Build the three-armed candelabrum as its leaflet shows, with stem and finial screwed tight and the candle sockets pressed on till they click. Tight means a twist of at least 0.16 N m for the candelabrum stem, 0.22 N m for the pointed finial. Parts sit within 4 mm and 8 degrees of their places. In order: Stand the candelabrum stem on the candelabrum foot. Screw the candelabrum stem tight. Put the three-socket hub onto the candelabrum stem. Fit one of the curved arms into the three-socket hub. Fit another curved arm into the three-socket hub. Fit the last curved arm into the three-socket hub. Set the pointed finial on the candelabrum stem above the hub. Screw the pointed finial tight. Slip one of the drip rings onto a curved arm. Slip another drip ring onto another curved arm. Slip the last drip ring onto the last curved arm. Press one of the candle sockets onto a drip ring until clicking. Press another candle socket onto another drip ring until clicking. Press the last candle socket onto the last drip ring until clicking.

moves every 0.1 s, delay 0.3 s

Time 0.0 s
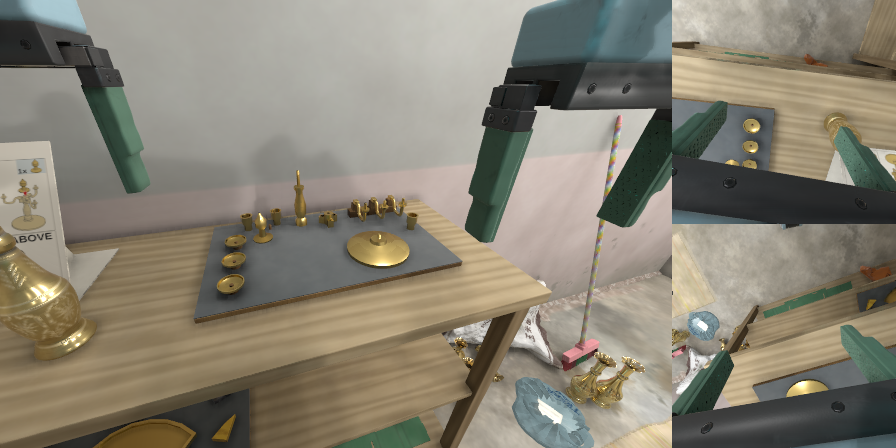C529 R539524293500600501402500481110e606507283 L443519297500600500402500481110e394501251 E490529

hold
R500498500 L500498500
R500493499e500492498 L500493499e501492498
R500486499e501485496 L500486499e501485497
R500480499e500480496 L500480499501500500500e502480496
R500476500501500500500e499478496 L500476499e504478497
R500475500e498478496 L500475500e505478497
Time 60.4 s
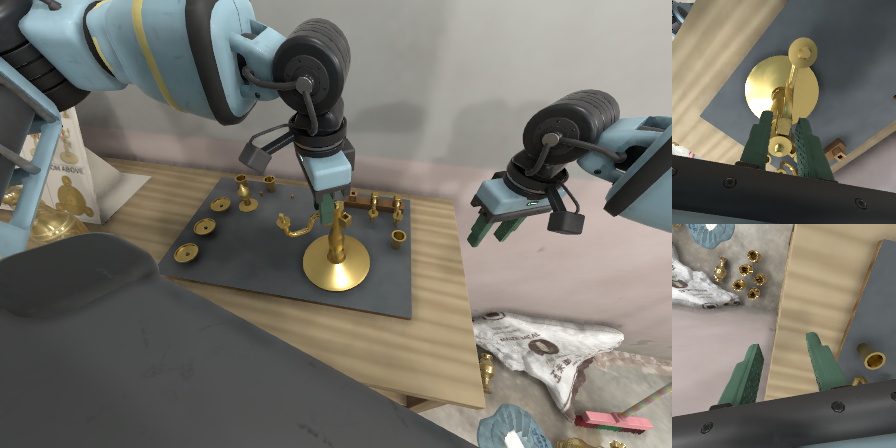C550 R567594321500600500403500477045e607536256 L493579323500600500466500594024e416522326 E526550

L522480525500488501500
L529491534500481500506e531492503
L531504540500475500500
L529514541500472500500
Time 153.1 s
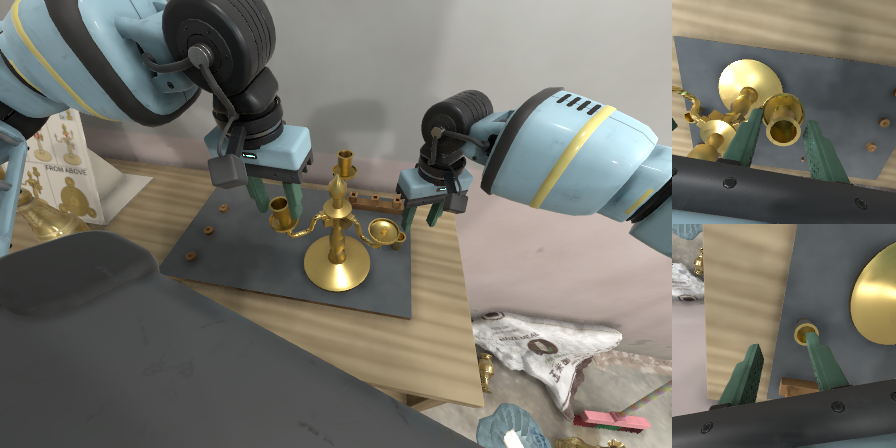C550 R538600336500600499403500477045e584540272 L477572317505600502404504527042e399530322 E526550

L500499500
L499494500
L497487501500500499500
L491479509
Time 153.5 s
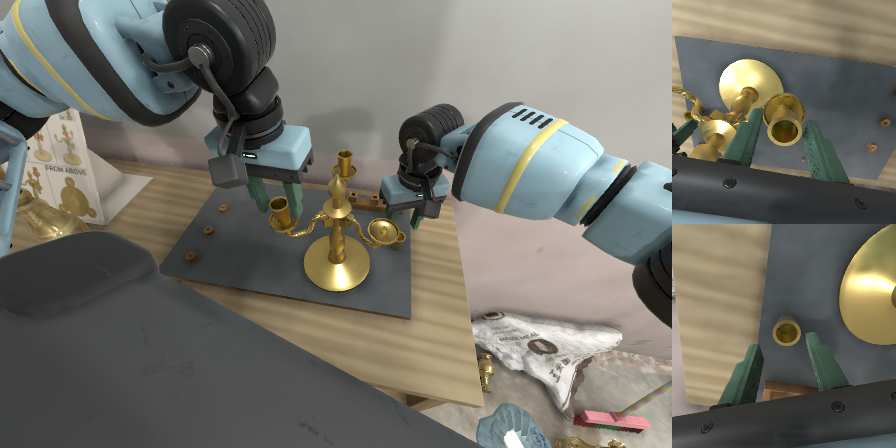C550 R533605338500600500403500477045e577543274 L477571317505600502404504527042e399530322 E526550

L484476518501500499500
L474484528
L465495534499500501517e473506484
L457506531499500503500e471510482
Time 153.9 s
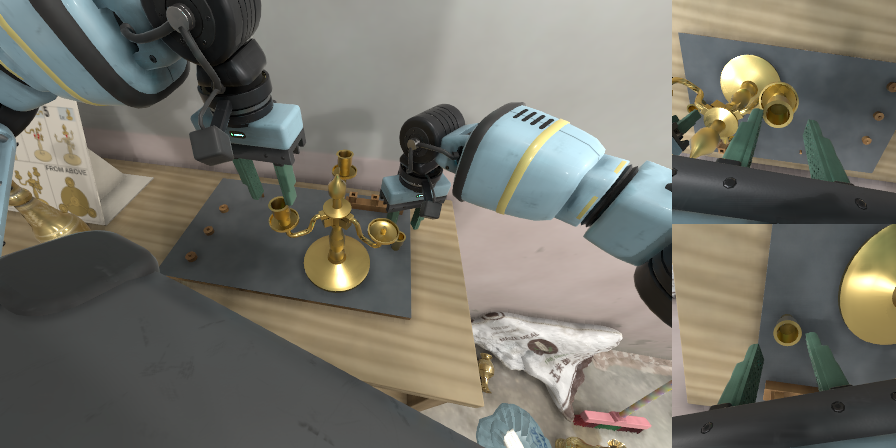C550 R533605338500600500403500477045e577543274 L474563321506600503404505527042e396529320 E526550

L453514522499500504500e470512479
L454522510499500504500
L460525502499500503500
L473523498
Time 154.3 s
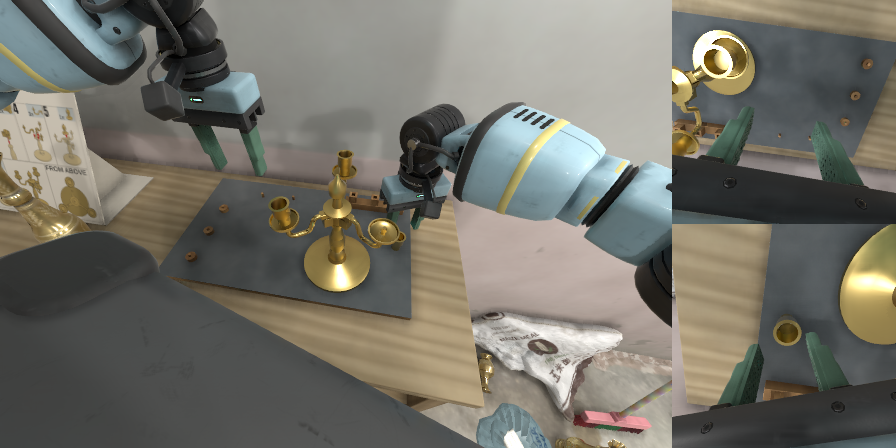C550 R533605338500600500403500477045e577543274 L458564333504600501404504527059e387531314 E526550

L486516497500500502500
L495509498
hold
hold
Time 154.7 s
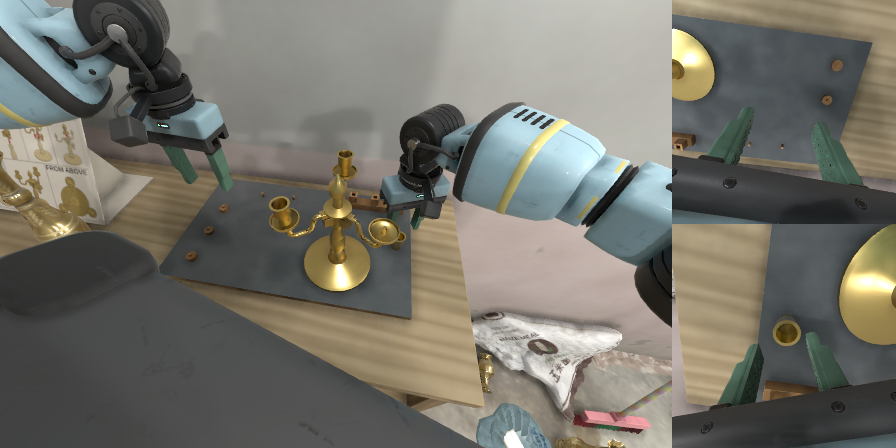C550 R533605338500600500403500477045e577543274 L444573334501600500404501527059e376537304 E526550

hold
R498505499
R498511497
R498517496 L500500500
R498519497
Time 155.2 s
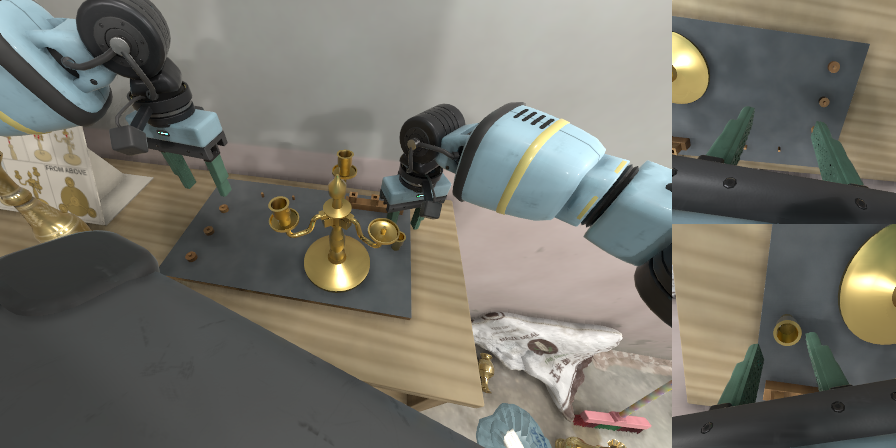C550 R533605338500600500403500477045e577543274 L443575333500600500404500527059e375538303 E526550

R498515498
R499509499
hold
hold
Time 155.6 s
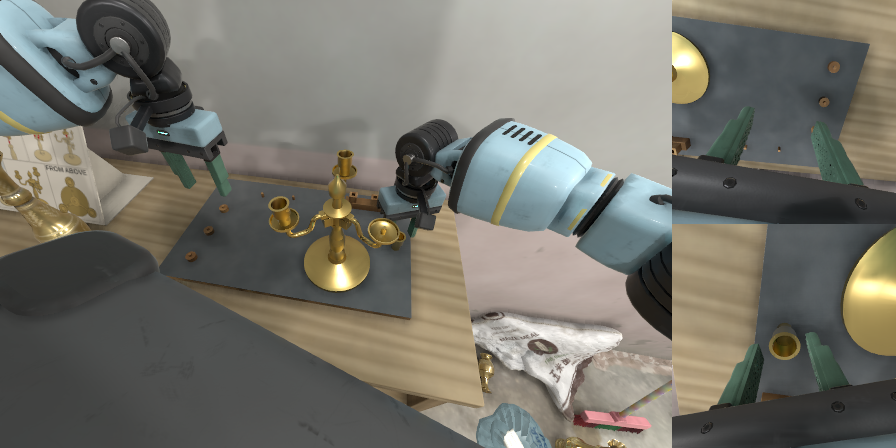C550 R532613336500600500403500477045e577547274 L443575333500600500404500527059e375538303 E526550

R501500500500500500473
hold
hold
hold
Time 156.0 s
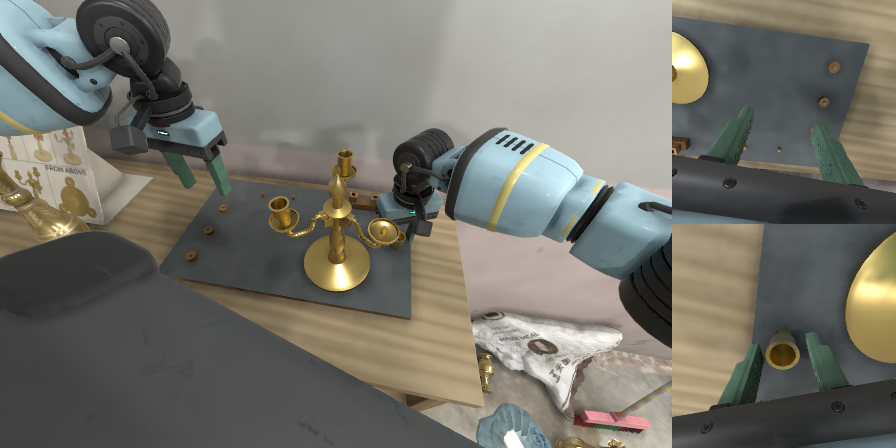C550 R532614336500600500403500477045e577548274 L443575333500600500404500527059e375538303 E526550

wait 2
R500497500
R500492500
R500481500
R499470498
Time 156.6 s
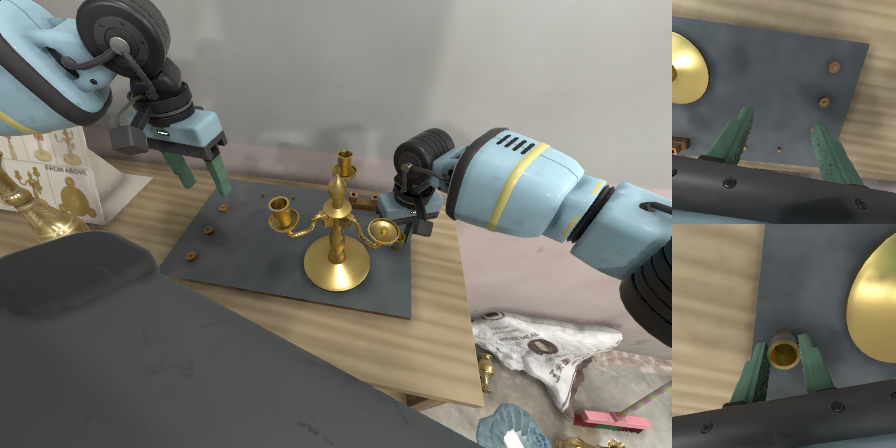C550 R532614336500600500403500477029e577548274 L443575333500600500404500527059e375538303 E526550

R498458494500500501500e507474497
R498450491501500501500
R497446486501500501500
R495448482
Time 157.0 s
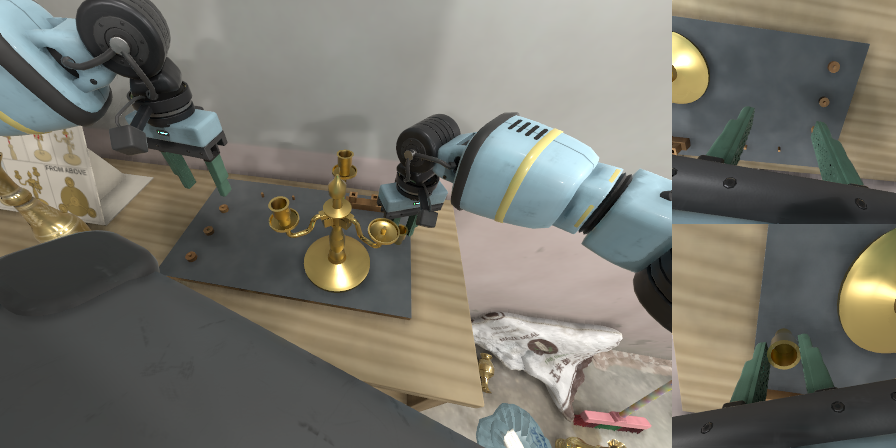C550 R532606336500600500403500477029e578544274 L443575333500600500404500527059e375538303 E526550

R493448478500500501500
R489450475500500502500
R484453472501500502500
R479460471
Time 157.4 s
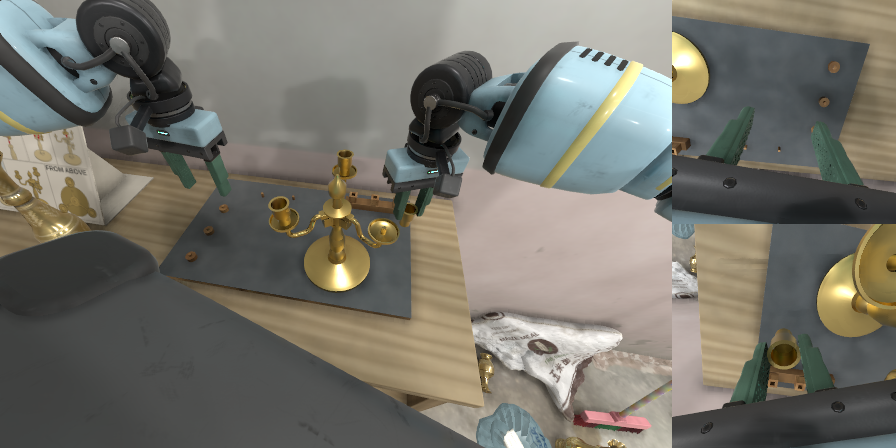C550 R530581329499600502403499477029e584528270 L443575333500600500404500527059e375538303 E526550

R476474473e495481496
R476490478500500501500e495488498
R482502486
R491507494
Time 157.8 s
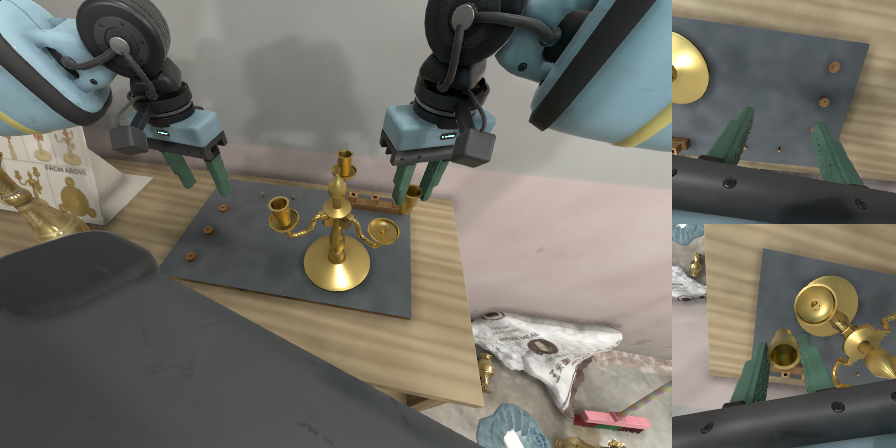C550 R524564318496600503403497477029e585520267 L443575333500600500404500527059e374538304 E526550

R497506498
hold
hold
hold
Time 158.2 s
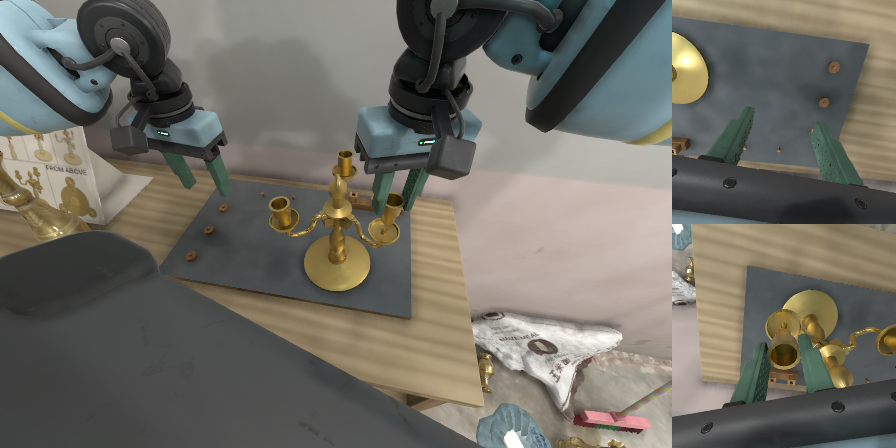C550 R517563311496600504403497477029e584517267 L443575333500600500404500527059e375538303 E526550

R500502501
R500505501
R500508501
R500509500
R500509500
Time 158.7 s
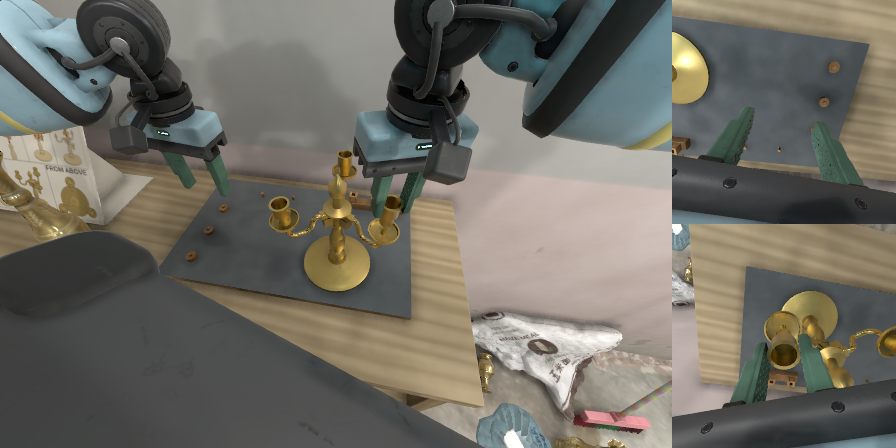C550 R517564311496600503403497477029e584518267 L443575333500600500404500527059e375538304 E526550

R500508500
R500508500501500501500
R500510500
R500512500501500501500
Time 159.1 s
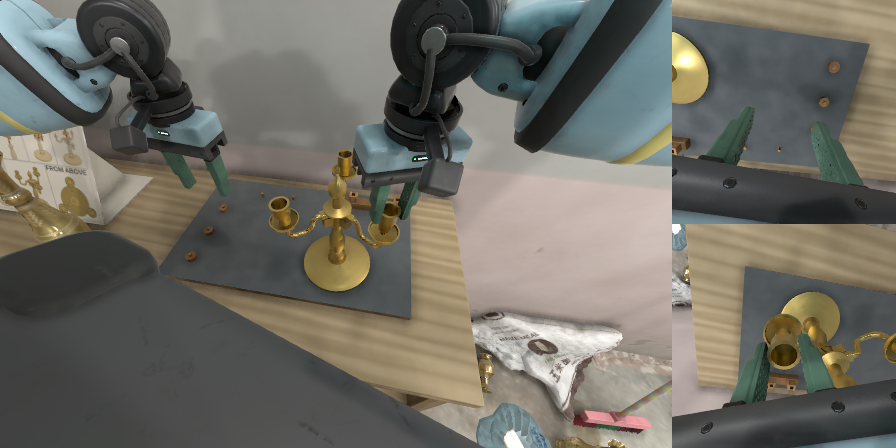C550 R517568311496600503403497477029e584520268 L443575333500600500404500527059e375538303 E526550

R500512500
R500512500500500501500
R500511500
hold
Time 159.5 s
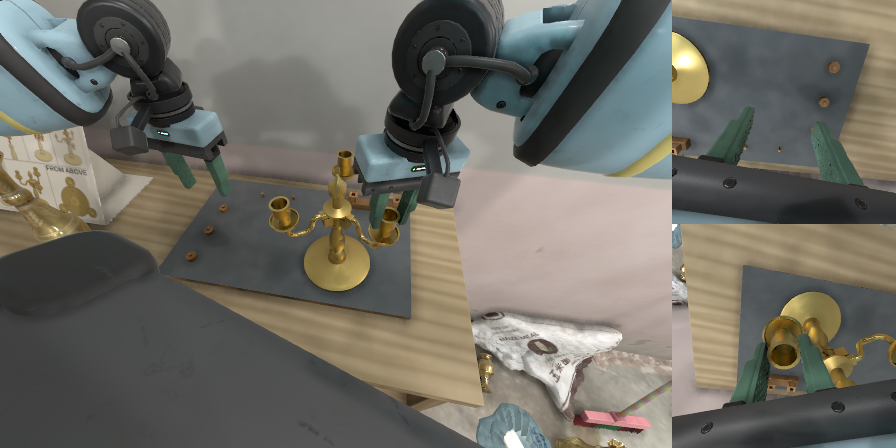C550 R517570311495600505403496477029e585521268 L443575333500600500404500527059e375538304 E526550

hold
hold
R499506501
R499502501498500499500
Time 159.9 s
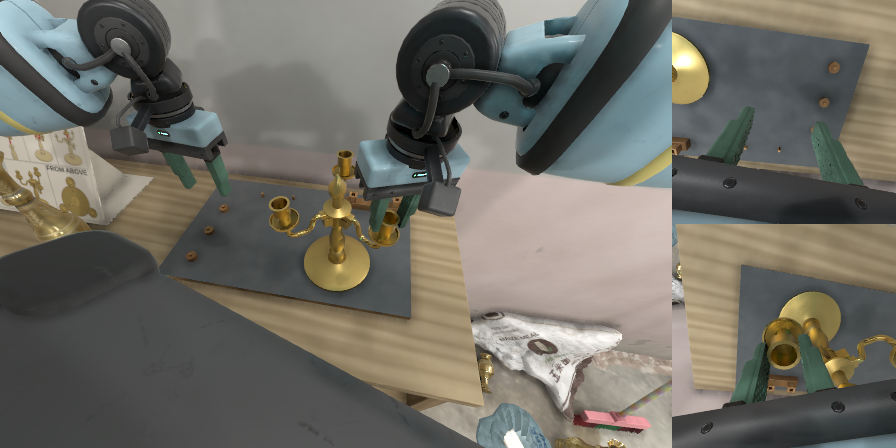C550 R517571311493600506403495477029e586522268 L443575333500600500404500527059e375538304 E526550

R499500501498500498500
R499498501499500498512
hold
R500499500
hold
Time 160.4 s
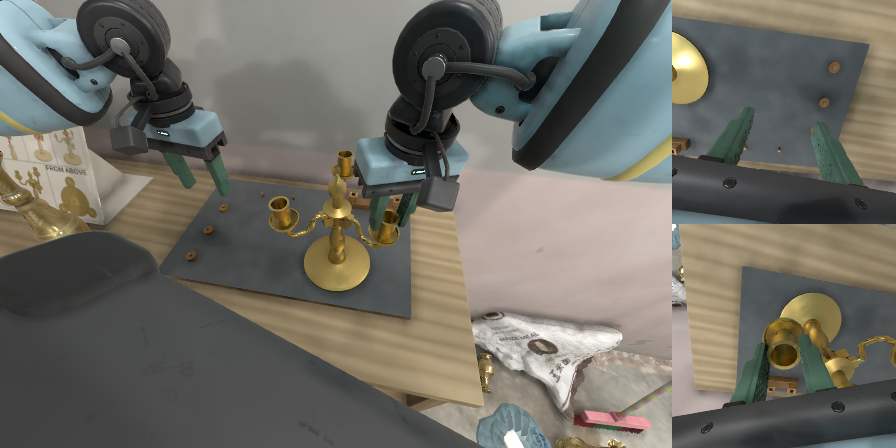C550 R517571311495600504403496477029e585522268 L443575333500600500404500527059e375538303 E526550

R500499500
R501494500
R503486498
R507474493500500501500
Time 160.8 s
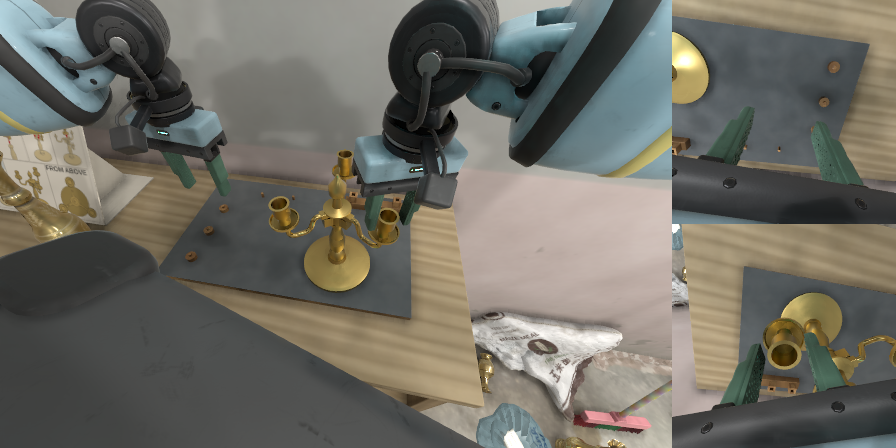C550 R517570311496600504403497477041e584521268 L443575333500600500404500527059e375538303 E526550

R513465487
R521465478500500499500e520480481
R528470470498500498518e524482478
R531482466497500497500e527489477
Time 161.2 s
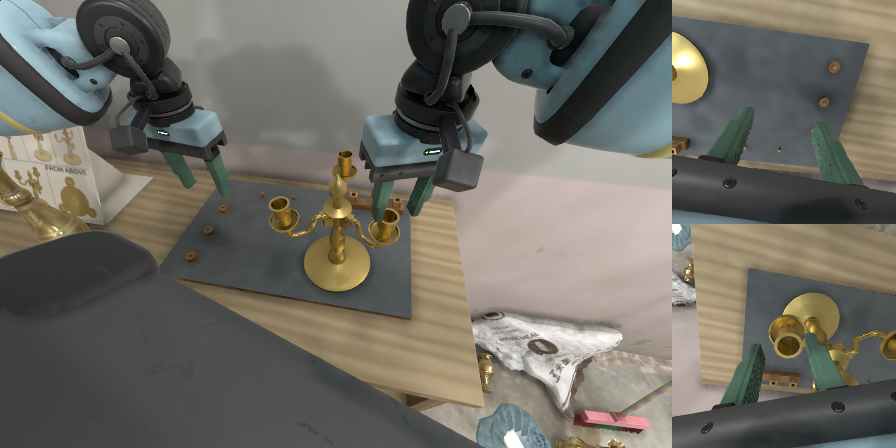C550 R519562309495600504403496477041e586519266 L443575333500600500404500527059e375538303 E526550

R530495467497500497500
R521504476497500498500
R512507486498500498500
hold
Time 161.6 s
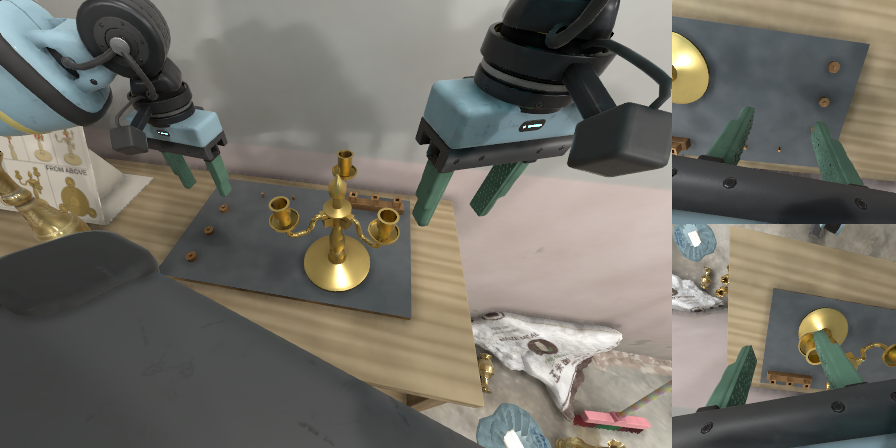C550 R531551296498600502403499477059e596512258 L443575333500600500404500527059e375538304 E526550

R501502499
hold
hold
hold
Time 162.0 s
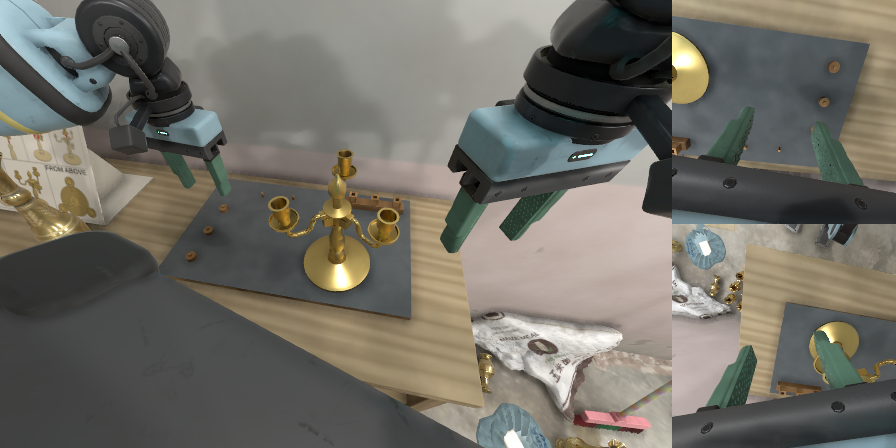C550 R536553291500600500403500477059e602512253 L443575333500600500404500527059e375538303 E526550

hold
hold
hold
hold
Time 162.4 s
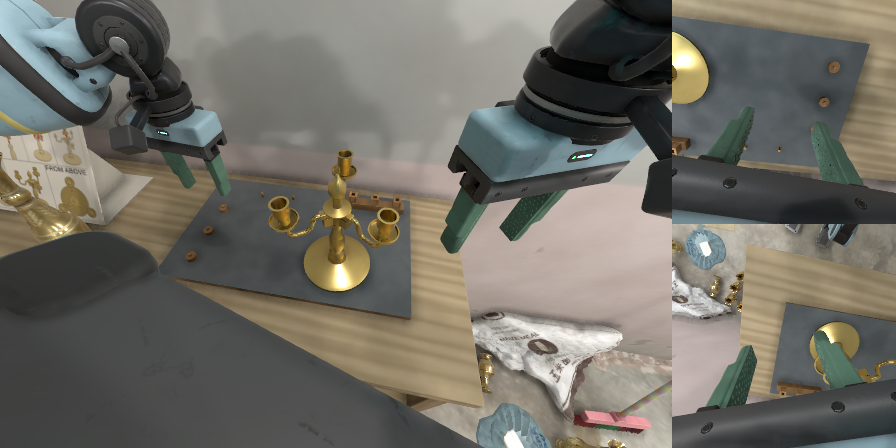C550 R536553291500600500403500477059e602513253 L443575333500600500404500527059e375538303 E526550

hold
hold
hold
hold
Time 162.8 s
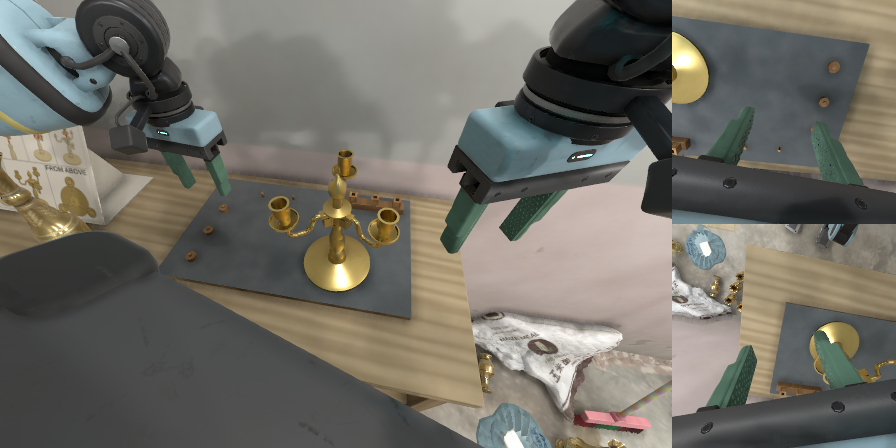C550 R536553291500600500403500477059e602513253 L443575333500600500404500527059e375538303 E526550

done
